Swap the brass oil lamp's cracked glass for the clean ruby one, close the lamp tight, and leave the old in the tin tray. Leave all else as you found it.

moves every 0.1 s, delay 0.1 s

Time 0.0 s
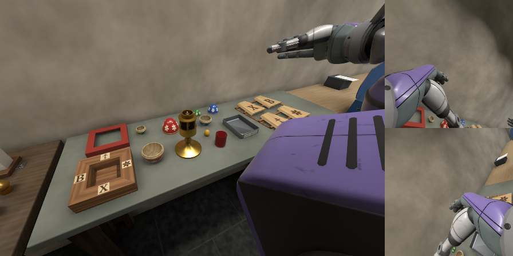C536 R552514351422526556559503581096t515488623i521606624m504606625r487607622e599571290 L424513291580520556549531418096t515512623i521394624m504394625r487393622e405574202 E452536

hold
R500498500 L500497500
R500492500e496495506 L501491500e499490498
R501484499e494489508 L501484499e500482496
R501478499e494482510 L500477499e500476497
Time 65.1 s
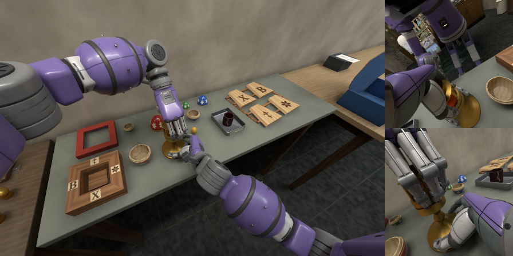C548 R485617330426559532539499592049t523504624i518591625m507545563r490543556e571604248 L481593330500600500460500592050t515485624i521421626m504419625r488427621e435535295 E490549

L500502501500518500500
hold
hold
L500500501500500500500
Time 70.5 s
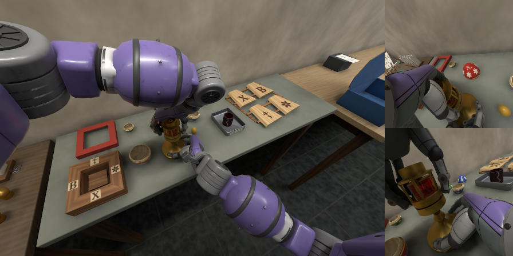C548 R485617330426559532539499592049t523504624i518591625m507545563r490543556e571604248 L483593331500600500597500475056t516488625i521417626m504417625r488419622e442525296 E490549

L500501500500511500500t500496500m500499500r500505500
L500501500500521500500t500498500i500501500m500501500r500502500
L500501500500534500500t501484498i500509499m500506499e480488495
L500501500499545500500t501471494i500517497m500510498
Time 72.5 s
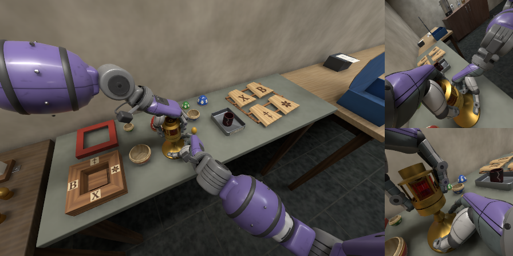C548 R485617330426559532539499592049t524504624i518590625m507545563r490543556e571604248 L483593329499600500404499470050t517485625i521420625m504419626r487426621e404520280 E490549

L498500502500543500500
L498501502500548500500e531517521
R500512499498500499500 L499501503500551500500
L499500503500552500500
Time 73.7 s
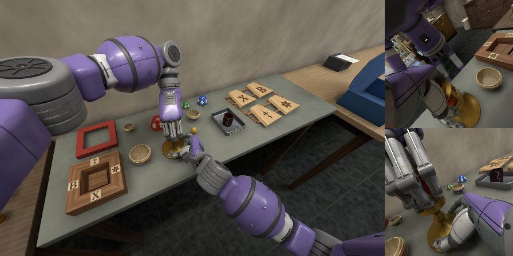C548 R485617330426559532539499592049t524504624i518590625m507545563r490543556e571604248 L481593330501600499488501599050t516485624i521420625m504419626r487426621e443534296 E490549

Lt499471493i499518497m500511498
L501500501501499501500t499489498i500507499m500504499r500501500
L501500501501497501500t500501500i500499500m500499500r500499500
L500500502500494501500t500501500
L500500501500486501500t500501500i500498500m500498500r500498500
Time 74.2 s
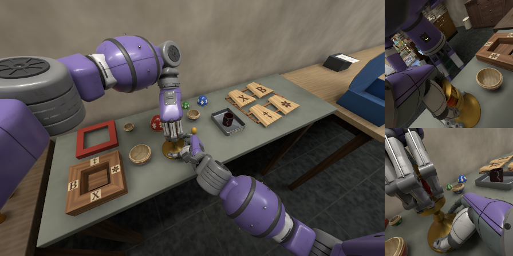C548 R485617330426559532539499592049t524504624i518590625m507545563r490543556e571604248 L482593330501600500485500599054t516487624i522419625m504418626r487426622e443534296 E490549

L500500501500477501500t500501500i500498500m500498500r500497500
L499501500500465501500t500505500i500495500m500495500r500493500e466499492
L500501500500454500500t500507500i499493500m500494500r500490500
L500500500500449500500t500505500i499496500m500497500e448497482
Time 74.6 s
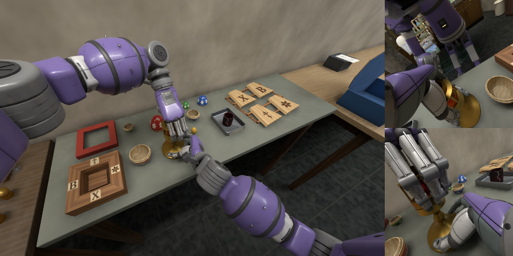C548 R485617330426559532539499592049t524504624i518590625m507545563r490543556e571604248 L482593330500600500445500583061t516491624i522415626m504414626r487420622e434535295 E490549

L500501499500448500500t500501500i499500500m500501500
L500501499500447500500i500502500e452491476
L501500500500449499500t500498500
L501500501500453499500e471480480
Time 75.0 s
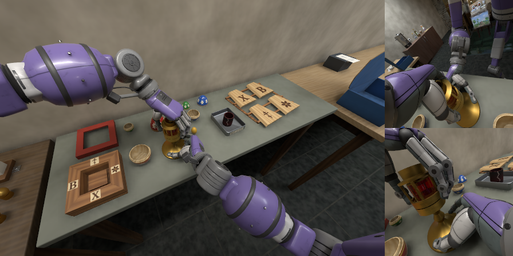C548 R485617330426559532539499592049t524504624i518590625m507545563r490543556e571604248 L482593329499600500402499520065t515493624i521413626m504413626r487414622e413532286 E490549

L501501501500457500500e485468487
L501501500501462500500
L501500500501470499500e503464496
Re499501500 L501500501500474499500
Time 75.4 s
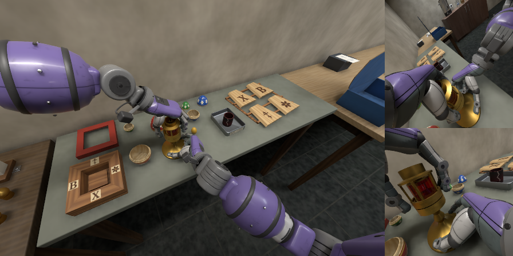C548 R485617330426559532539499592049t524504624i518590625m507545563r490543556e571604248 L483594329499600500408499460064t515492624i521414626m504414626r487414622e405520280 E490549

L500501501499476500500e512473501
L500502500499474500500e504491500
L501499501500471500500
L501500502500469500500
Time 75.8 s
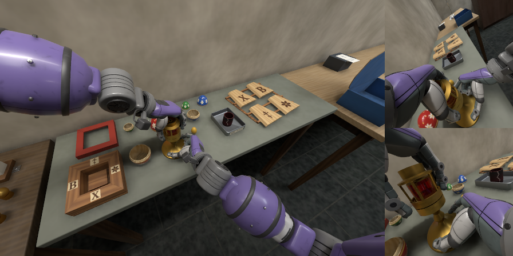C548 R485617330426559532539499592049t524504624i518590625m507545563r490543556e571604248 L483593329499600500430499429064t515492624i521414626m504414626r487414622e408510280 E490549

L501500503500467500500
L501501503500460500500e513510512
L501501503500452500500
L501500504501448500500e534505521
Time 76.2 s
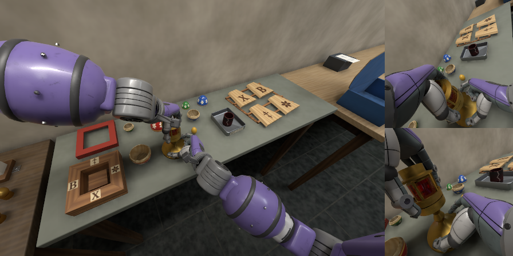C548 R485617330426559532539499592049t524504624i518590625m507545563r490543556e571604248 L483593330500600499478499402064t515492624i521414626m504414626r487414622e410514283 E490549

L500500503501448500500e541503521
L500501503500448500500
L500502502499447500500e541512517
L499502502499447501500
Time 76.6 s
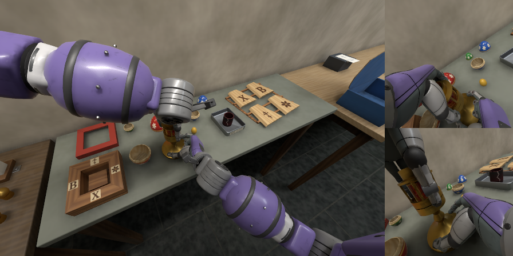C548 R485617330426559532539499592049t524504624i518590625m507545563r490543556e571604248 L483593331501600501554500416064t515492624i521414626m504414626r487414622e426517291 E490549

L499501502499450501500e535512510
L500501501499459500500
L500501501499471500500
R499511499 L499501501500485500500
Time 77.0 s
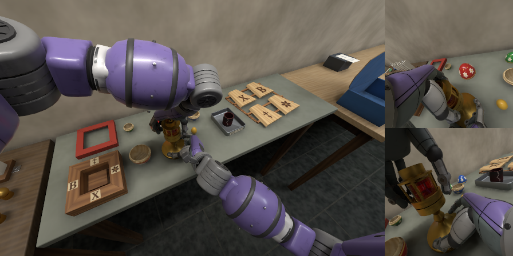C548 R485617330426559532539499592049t524504624i518590625m507545563r490543556e571604248 L483593331500600500595500468064t515492624i521414626m504414626r487414622e440523296 E490549

hold
hold
L500501501499501500500t500497500i500502500m500503500r500503500
L500501501499502500500t500495500i500504500m500505500r500505500
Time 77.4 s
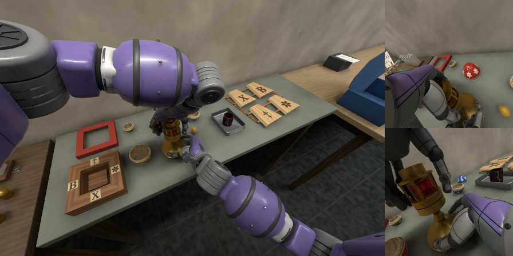C548 R485617330426559532539499592049t524504624i518590625m507545563r490543556e571604248 L483593331500600500597500476063t515492624i521414626m504414626r487414622e442524296 E490549

L500501501500503500500i500504500m500505500r500505500
L499501501500505500500t499496500i500505500m500505500r500505500
L500500501500513500500t499496500i500505500m500500499r500505500
L501500500500524500500t499501500i500505500r500505500e488490497
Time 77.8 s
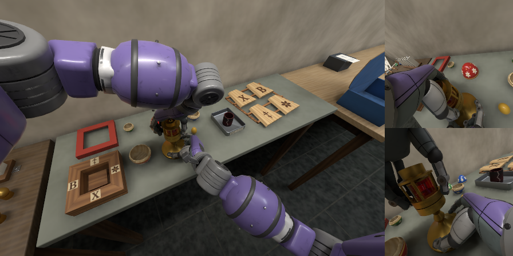C548 R485617330426559532539499592049t524504624i518590625m507545563r490543556e571604248 L483593331500600500595500469055t516488624i521418626m504418626r487421622e442524296 E490549

L501501500500537500500t500494499m500503499r500503500
L500501500500546500500t501480497i500511499m500508499
L500501499500550500500t502467492i500518497m500511498e464486488
L500501499500550499500t502465491i499520496m500511498
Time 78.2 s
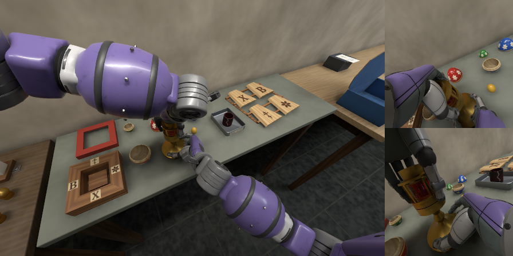C548 R485617330426559532539499592049t524504624i518590625m507545563r490543556e571604248 L483593331500600500561500421052t516486624i521420626m504419625r487424622e432520294 E490549

L500500499499550499500t502464491i499522496m501513498r500501500e460493482
L499500499499549500500m501514498r500502500
L498501499500551500500t502465490e463495479
L498501500500550499500
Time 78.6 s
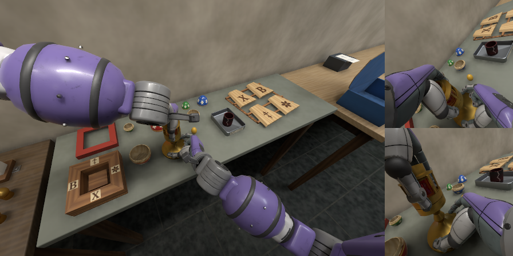C548 R485617330426559532539499592049t524504624i518590625m507545563r490543556e571604248 L484593330499600500490500400050t516485624i521420626m504419625r487425622e416516287 E490549

L498501500499542499500r501505499e482489485
L498501500499534499500e498482493
L499501500499531500500
L498501501500528500500e505487499
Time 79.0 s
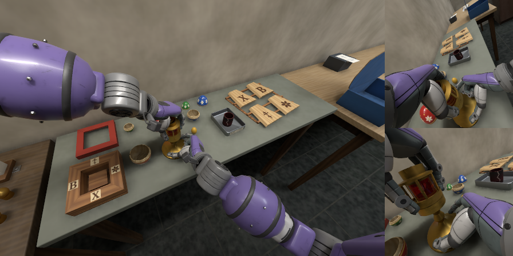C548 R485617330426559532539498592049t524504624i518590625m507545563r490543556e571604248 L483593329500600500434500425050t516484624i521420626m504419626r487426621e408511281 E490549

L499500502500524500500e494510499
L499500502500524500500e485532499
L499501501500524500500e484540498
L499501501500527500500e490545500
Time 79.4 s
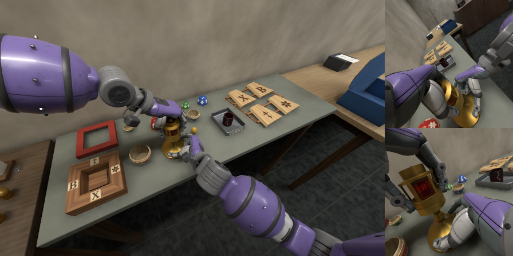C548 R485617330426559532539498592049t524504624i518590625m507545563r490543556e571604248 L483593329500600500411500454050t517485624i521420626m504419626r488427621e406514280 E490549

L499500501499537500500t499464490m501513497r500502500e501550505
L498501502499545500500
L498501502500548500500
L498500502501549500500
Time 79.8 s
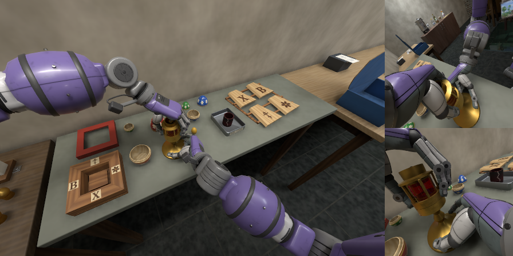C548 R485617330426559532539498592049t524504624i518590625m507545563r490543556e571604248 L482594329500600499400500509050t517485624i521420626m504419626r487427622e406534282 E490549

L499500502500540500500e533505519
L500500502500531500500
L500500502501524501500
L500500502501519501500
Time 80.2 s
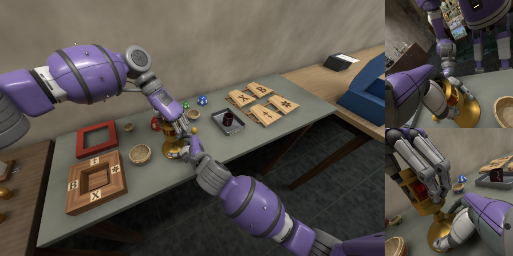C548 R485617330426559532539498592049t524504624i518590625m507545563r490543556e571604248 L482593329501600500420501560050t516485624i521420626m504419626r487427622e419537290 E490549

L500500502500517501500
L500500502500517501500
L500500502500518501500e520494507
L500500502500518501500
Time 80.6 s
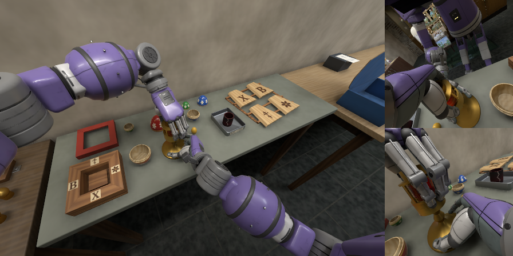C548 R485617330426559532539498592049t524504624i518590625m507545563r490543556e571604248 L481594330501600500438501579050t517485624i521420626m504419626r487427622e427538293 E490549

L500500502501517501500
L500500502501518501500t497464490r500500499e519495506
L500500502500518501500
L500500502500517501500
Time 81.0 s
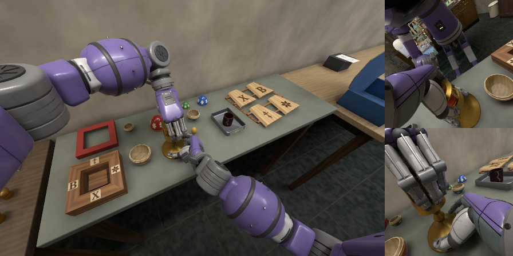C548 R485617330426559532539498592049t524504624i518590625m507545563r490543556e571604248 L482593330500600500461500592050t518485625i521420626m504420625r487427621e435536295 E490549

L500500502500513500500t496464490r500503500
L500500502500509500500
L500500501500507501500
L500500501501507501500t494464489r501500500
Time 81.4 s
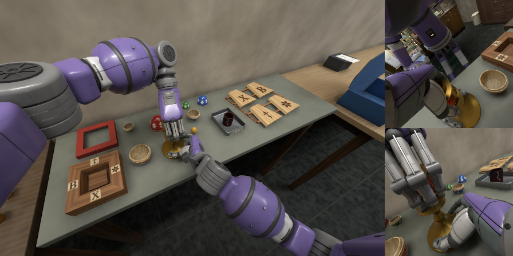C548 R485617330426559532539498592049t524504624i518590625m507545563r490543556e571604248 L482593330501600499476501597050t519485625i521420626m503420626r487428621e440536296 E490549

L500500502500507501500t493464489i500522495r501498500
L500500502500507500500
L500501500500498500500t491465489m502514496r500502500
L500500500
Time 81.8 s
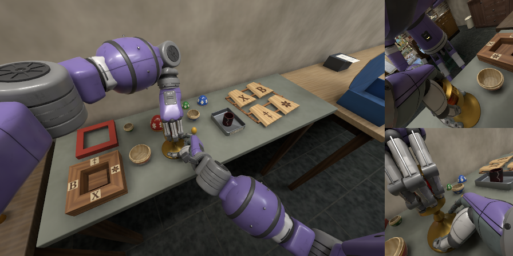C548 R485617330426559533539498592048t524504624i518590625m507545563r490543556e571604248 L481593330500600500482500598049t521484624i521420625m503420625r488426621e442536296 E490549

Lt490465490r500504499
Lr500502500
hold
R500511499t494511500i499487500m500500501r500500501 Lt495482497i500511499m501507499r500501500
R500510499t493505501i498494501m500499505r500499504 L501498501t500499500i500499500m500500501r500500499
R500509499t493498500i498500500m500499506r500499505 L500497501t500501500m500499500r500499500
R500508499t493496500i498503500m500498508r500499505 L500497501t499501500i500498500m500498500r500498500
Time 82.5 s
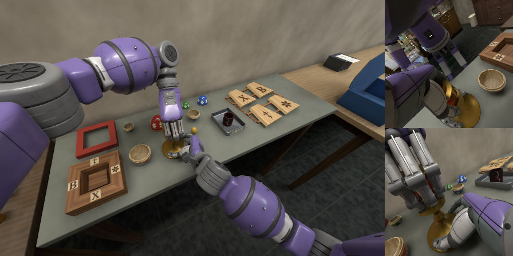C548 R485617330426559532539498592048t524504624i518591626m507545564r490542557e571604248 L481593330500600500478500598051t519486625i522420625m502419626r487427621e441536296 E490549

R500506499t491495500m500499507r500499506 L500496501t499501500i500498500m500498499r500497500
R500503500t490496500i497502500r500499505 L500496501t499502500i500498500m500498500r500497500
R501497499t489498500 L500492501t498509500i499492500m501493500r500488500
R503490498t489501499i496500500 L500485500t497512500i499489500m501489500r500484500
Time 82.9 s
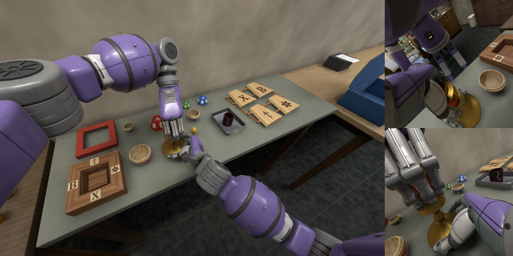C548 R485617329426560532539499592055t520499625i518594625m507543573r490541565e571604248 L482591330500600500479500598056t519488625i522417625m502417625r487424621e441535296 E490549

R511485497t496504500i498495500 L499476500t497508500i500492500m501492500
R521482494t502508501i500491501m500500498r500500498 L499466500i500498500m501498500e498480499
R528484491t504512501i501487501m500500497r500500497 L493462499
R531486491t502499500i500503500m500500501r500500501e533486495 L482464496t499499500
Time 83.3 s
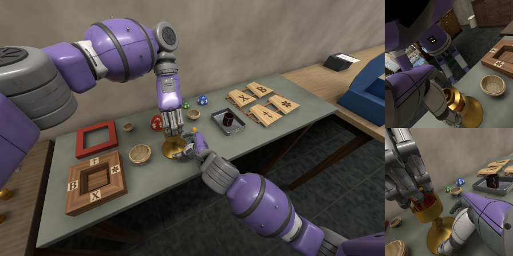C548 R490611327427561531539500592050t512502625i515590626m507543574r490540565e576602248 L481581330500600500479500598076t516499625i521407626m504408626r487409621e440529296 E490549

R532488494t501495499 L469471494e472481492
R532488497 L459479493e467479489
R532488500 L457484493e468482487
R533488501 L459486493e471484486
